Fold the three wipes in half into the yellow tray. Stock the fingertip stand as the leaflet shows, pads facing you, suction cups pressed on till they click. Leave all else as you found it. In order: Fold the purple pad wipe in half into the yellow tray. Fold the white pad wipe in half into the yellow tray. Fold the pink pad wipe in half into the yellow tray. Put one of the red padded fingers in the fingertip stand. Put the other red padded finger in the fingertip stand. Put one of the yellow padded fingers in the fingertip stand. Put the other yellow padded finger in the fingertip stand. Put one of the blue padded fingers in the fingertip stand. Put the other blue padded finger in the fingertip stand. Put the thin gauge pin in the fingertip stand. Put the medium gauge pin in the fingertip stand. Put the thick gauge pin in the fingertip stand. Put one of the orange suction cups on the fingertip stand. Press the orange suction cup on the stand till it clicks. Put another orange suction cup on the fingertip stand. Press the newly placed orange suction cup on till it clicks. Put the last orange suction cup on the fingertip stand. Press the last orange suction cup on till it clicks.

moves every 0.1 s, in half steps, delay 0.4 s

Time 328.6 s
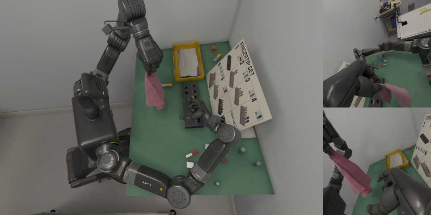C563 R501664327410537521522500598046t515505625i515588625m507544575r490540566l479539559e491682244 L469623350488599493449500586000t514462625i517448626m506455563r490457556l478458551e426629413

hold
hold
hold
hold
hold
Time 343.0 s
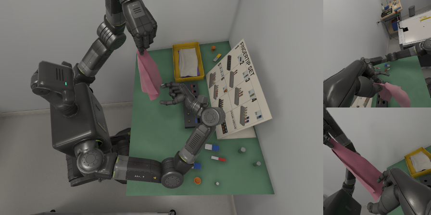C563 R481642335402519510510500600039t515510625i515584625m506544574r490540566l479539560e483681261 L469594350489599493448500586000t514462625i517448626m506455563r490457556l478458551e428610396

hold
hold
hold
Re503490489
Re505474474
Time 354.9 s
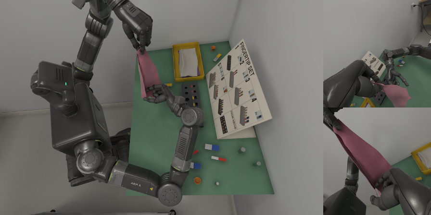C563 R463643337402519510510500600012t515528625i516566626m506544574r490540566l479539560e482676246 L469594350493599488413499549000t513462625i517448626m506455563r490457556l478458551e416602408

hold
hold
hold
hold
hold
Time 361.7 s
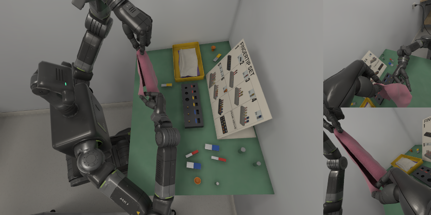C563 R459643336418519554555500583000t515539625i520552626m506545563r490543556l478541551e471671221 L469594350493599488412499548000t513462625i517448626m506455563r490457556l478458551e416602408

R501480509487520487500 L498508543502492492500
R501478509485522486500 L497510546504490491500
R502478511485522486500 L496512549504490491500e477510539
R503478512485522486500 L496512549504490491500
R501478513485522486500 L496512549504492491500
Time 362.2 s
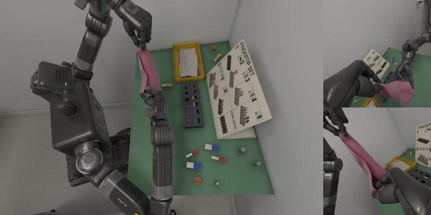C563 R460641338425528561563501577000t515539625i520552626m506545563r490543556l478541551e471665220 L469595356497599490411502545000t513462625i517448626m506455563r490457556l478458551e414604412

R502480515485524486500 L499514549504492491500
R503482517485522486500 L501516548505490492500
R504482519486522488500 L500516547505490492500
R504482519487522487500 L500518547504490491500
R504484519487522487500 L500518547502492492500
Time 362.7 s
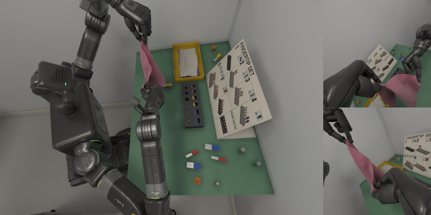C563 R462636341442544568576502564000t515539625i520552626m506545563r490543556l478541551e473654222 L469599368505600493408508538000t513462625i517448626m506455563r490457556l478458551e409607421

R505486520487520487500 L500518547502492492500
R506486522487520487500 L501520544503492493500
R507488524487520487500 L502522543505492492500
R505490525486518488500 L502522543505492492500
R505492525487518489500 L502522543505492492500e474520527
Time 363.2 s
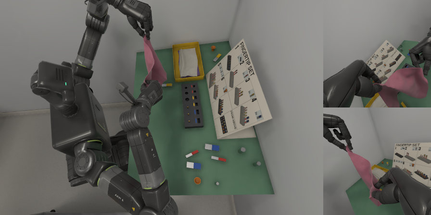C563 R464633345460557572587499549000t515539625i520552626m506545563r490543556l478541551e476644228 L470603379512599497406513531000t513462625i517448626m506455563r490457556l478458551e404612429

R505490525488518488500 L502522543503492493500
R508490525488520488500 L501522541502492492500
R506490526488518488500 L501522541502492492500
R506494526488518488500 L504522542503492493500
R506494526488518488500 L504522542503494493500
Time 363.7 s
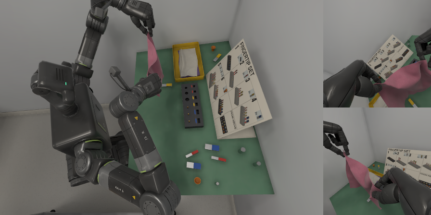C563 R467632351477568570593495535000t515539625i520552626m506545563r490543556l478541551e479633239 L472609390519598501405518525000t513462625i517448626m506455563r490457556l478458551e400618436

R509494527488518488500 L506522541503494493500
R509494530488518488500 L504522542503492493500
R508496533488518488500 L504522542503492493500
R508496533489518490500e487460557 L504522542503492493500
R508496533489516490500e486464555 L504520542503494493500
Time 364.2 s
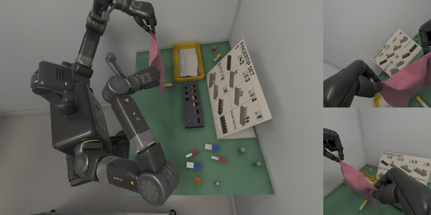C563 R470631357495576565597488522000t515540625i520552626m506545563r490543556l478541551e480624251 L473615401524597504405523520000t513462625i517448626m506455563r490457556l478458551e394624442

R509496534489516490500e485468558 L506520541503494493500
R510500536489516490500e484472559 L506520541503494493500
R511502538490516492500 L508520542503492493500
R511502538491514489500 L508520542503494493500
R509500539491514489500 L507518540503494493500
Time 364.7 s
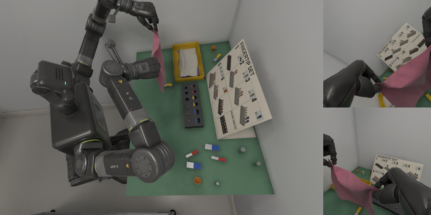C563 R473630365510582557598481509000t514540625i520552626m506545563r490543556l478541551e477614264 L475620411529595508405527514000t513462625i517448626m506455563r490457556l478458551e389629446

R509502539492514491500 L506518541503494493500
R509502539492514491500 L507516540503494493500e476516510
R510504540493512492500 L508518542501494495500
R511504542493512492500 L510516543502494496500
R511504542493510492500 L511516542501496495500
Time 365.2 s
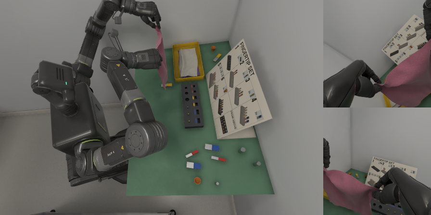C563 R477631376525585547596473498000t514540625i520552626m506545563r490543556l478541551e472608282 L477626423534593512406533510000t513462625i517448626m506455563r490457556l478458551e384636450

R513504541493510492500 L511514542501496495500
R512504539493508492500 L510514543500496496500
R513506541496508493500 L511512542500498496500
R513506541497506495500e476502549 L511512542500498496500
R513506541497504495500 L513510541500498496500
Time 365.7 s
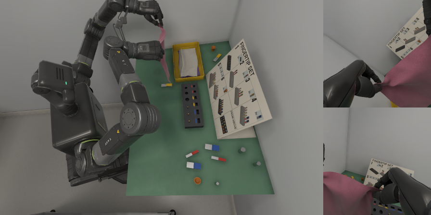C563 R480633385533586539594468492000t514540625i520552626m506545563r490543556l478541551e468607293 L480630433537592515407536507000t513462625i517448626m506455563r490457556l478458551e380639451

R511504538497502495500 L512508539498500497500
R512506535 L512508535498500497500
R512506532499502498500 L511506533498500497500
R510504529501502497500 L510504529498500497500
R508502525 L509504527
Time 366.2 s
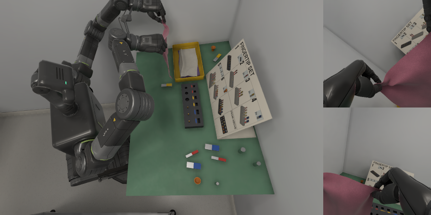C563 R483634396539586534592463488000t514540625i520552626m506545563r490543556l478541551e463607305 L483634444539591515408539504000t513462625i517448626m506455563r490457556l478458551e378642452

R506502522501500497500 L507502524499500498500
R506502518499500498500 L506502518499500498500
R505502516 L505502516
R505502513499500498500 L504502511499500498500
R503500510 L503500510
